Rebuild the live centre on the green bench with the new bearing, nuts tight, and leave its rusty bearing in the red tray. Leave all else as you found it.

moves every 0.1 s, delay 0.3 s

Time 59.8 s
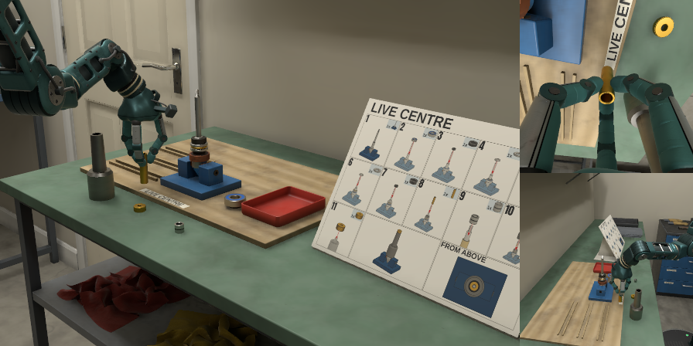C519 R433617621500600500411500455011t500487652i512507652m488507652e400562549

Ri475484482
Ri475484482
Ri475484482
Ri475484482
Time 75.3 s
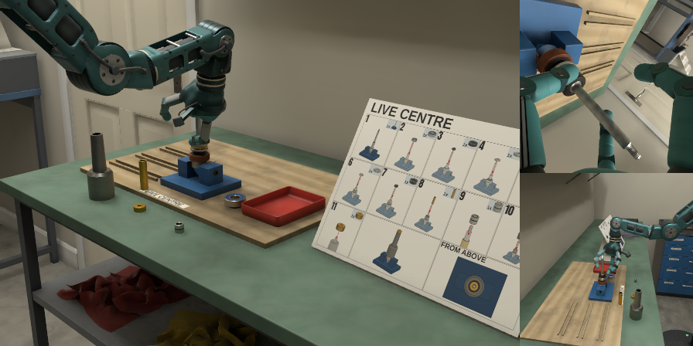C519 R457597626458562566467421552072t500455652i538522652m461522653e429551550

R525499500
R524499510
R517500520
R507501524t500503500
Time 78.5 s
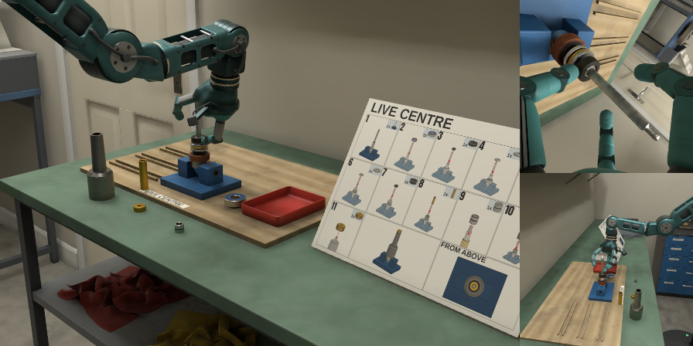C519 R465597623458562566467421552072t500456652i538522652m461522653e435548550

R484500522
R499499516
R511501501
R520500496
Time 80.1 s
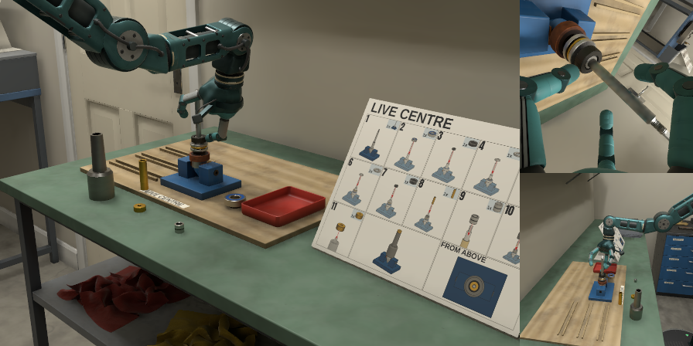C519 R465596623458562567467421552071t500457653i538522652m461522653e434548550

R499499514
R512500499
R521499496
R525499501t500499500
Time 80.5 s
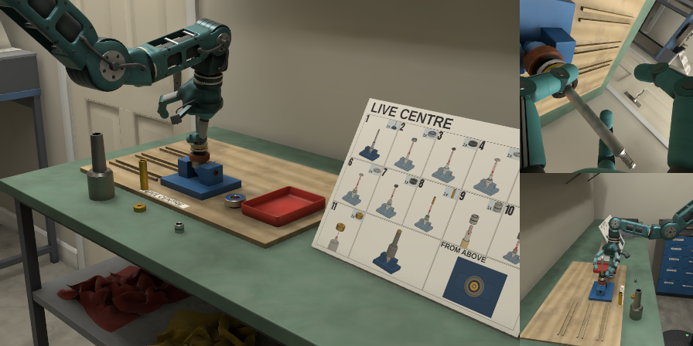C519 R456597627457562566467422552072t500456652i538522652m461522653e430550550

R524499511
R518500521
R507501525
R500501521t500504500
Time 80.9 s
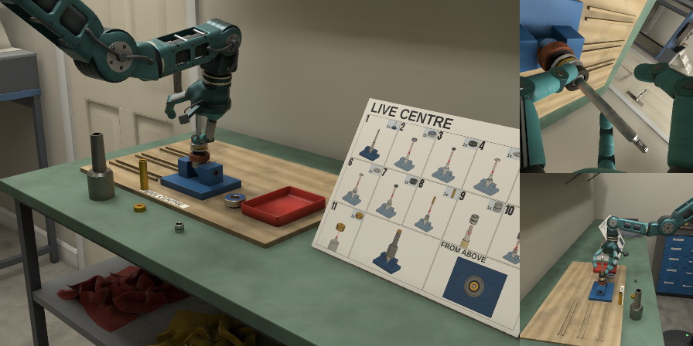C519 R464596625457562566468421553074t500453652i538522652m461522653e435545552

R505500500t500505500
R509499479
R497499471t500502500
R476500475t500499500
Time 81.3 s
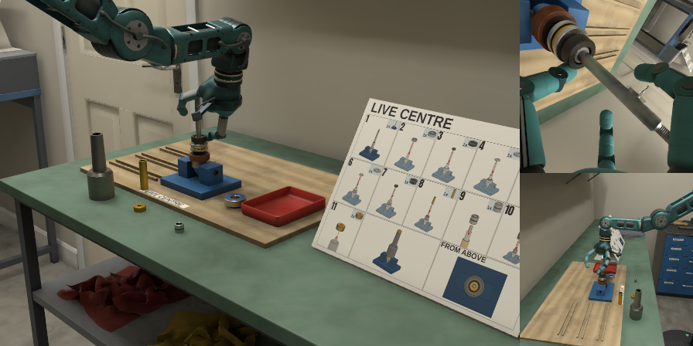C519 R467597632457562566467421552072t500455652i538522652m461522653e438539557

R466500486
R472500508
R485500522
R501500513
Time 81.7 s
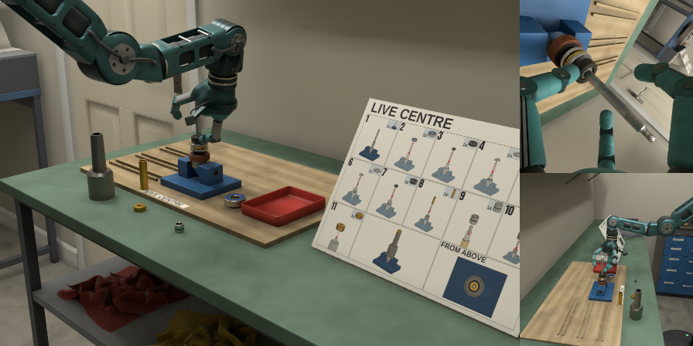C519 R459596622458562567467421552072t500456652i538522652m461522653e431552548

R513500498
R521499496
R524499502
R524499512
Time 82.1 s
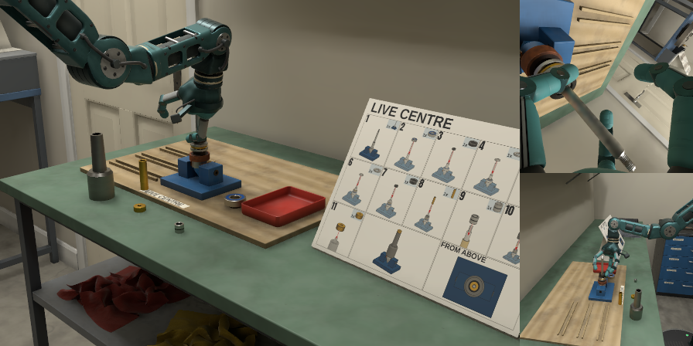C519 R457597626457562566468421553072t500457652i538522652m461522653e431550550

R518500522
R507502526
R501501520t500504500
R505500498t500505500
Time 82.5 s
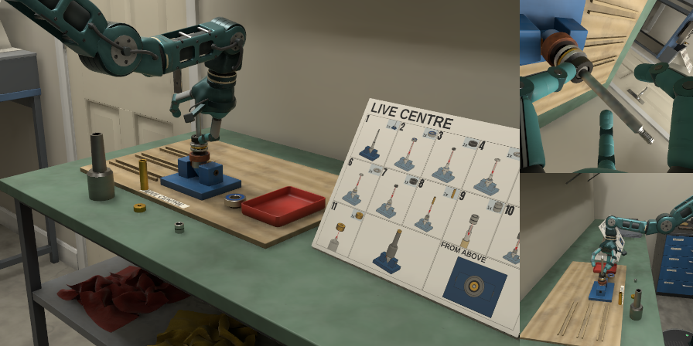C519 R466596627458562566468421553074t500452652i538522652m461522653e437543554

R510499478
R502499472
R491500478t500499500
R490501490
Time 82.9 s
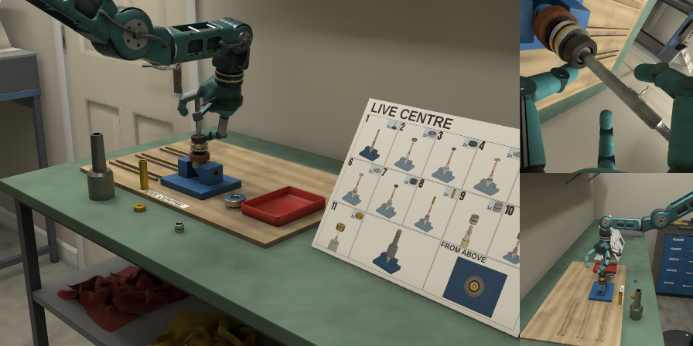C519 R468597629458562566467421552071t500457652i538522652m461522653e439540555

R495500499
hold
hold
Rt500499500i501501500
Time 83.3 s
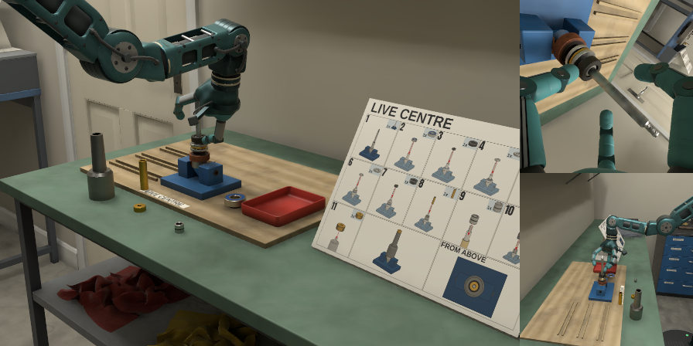C519 R466596623458562567467421552072t500456652i538522652m461522653e435547550

Rt500492502i507504502m493504502
Rt500478503i519511503m482511503
Rt500470502i528516501m472516501
Rt500473499i527516498m473516498
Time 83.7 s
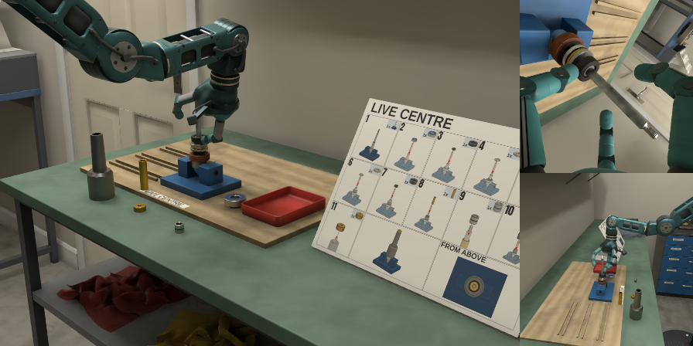C519 R465596623458562566467421552076t500454653i540523653m460523653e435547550

Rt500480497
hold
hold
hold
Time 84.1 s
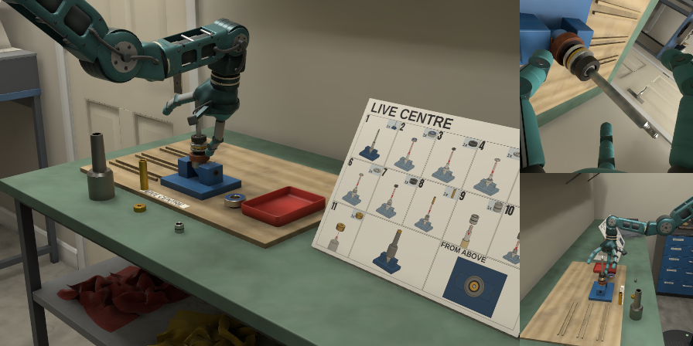C519 R465596623458562566467421552144t500421654i570540653m430541654e435547550

hold
Rt500509500i493496500m506497500
Rt500520504i481489504m517490504
Rt500526505i472484505m526485505
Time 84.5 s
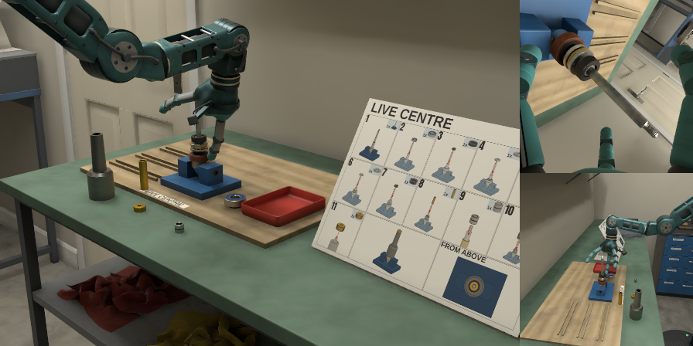C519 R465596623458562566467421552148t500415653i572542653m427542653e435547550

Rt500526503i473484502m526485503
Rt500519500i480488499m520488500
Rt500513498i487492497m514492497
Rt500511496i491495496m510494496
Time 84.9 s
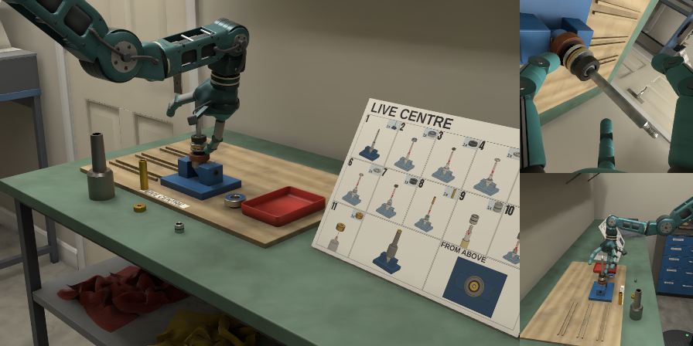C519 R465596623458562566467421552096t500442657i547527657m451528657e435547550

Rt500509496m507496496
hold
hold
R501501495499505500500t500500493i502501493m499501493
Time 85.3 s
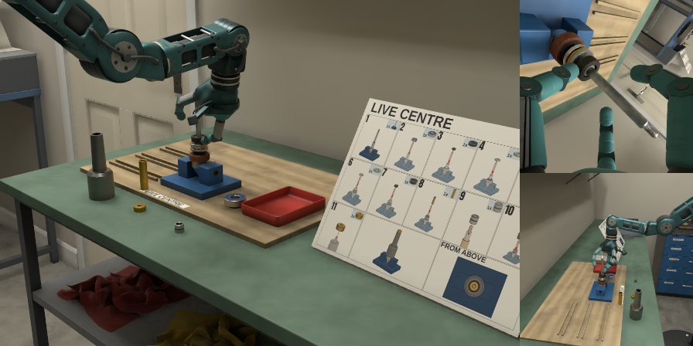C519 R465596623458562566467421552061t500459654i532519653m467519653e435547550

R502501491498511499500t500504488i497498485m503498485
R499503490497520499500t500507486i496498486m504497486
R495503494496529498500t500510490i493496491m507496491
R490504497494537499500i492495497m508495497
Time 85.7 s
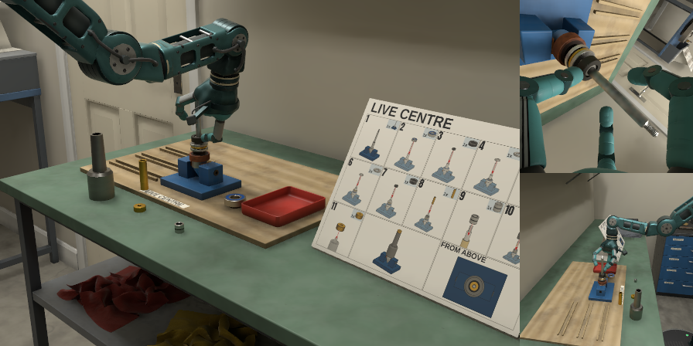C519 R466597621466563569472423557052t500464644i529517642m471517642e433550548

R488504499494543500500i491495499m508495499
R488506502493548501500t500503499i489494499m511494499
R489506504492551502500t500505500i491495500m510494500
R490506507492553504500t500507500i495497500m505497500
